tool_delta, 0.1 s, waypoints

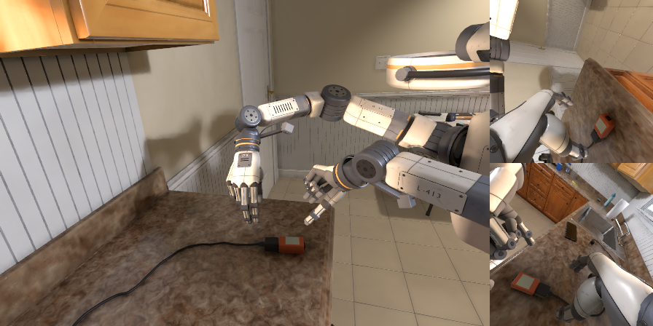R -1 354 580, 7 100 -2, -23 -1 -97, 78, tips 15 0 124, 23 94 125, 7 94 125, -10 40 66, -21 39 59. L 126 353 562, -61 78 14, -24 -1 -97, 85, tips 15 3 124, 24 -96 125, 6 -96 125, -10 -40 66, -21 -39 60. Camera 478, -3 37 93, 100 8 0

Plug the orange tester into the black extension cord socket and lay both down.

done
